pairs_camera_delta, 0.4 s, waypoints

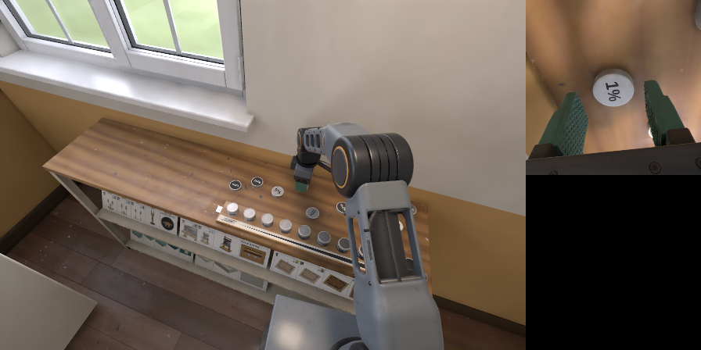R 138 19 868, 0 64 77, -34 72 -60, 58. Base. Camera 718, 0 -64 -77

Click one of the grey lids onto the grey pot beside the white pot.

position x=+0 y=+15 z=+18
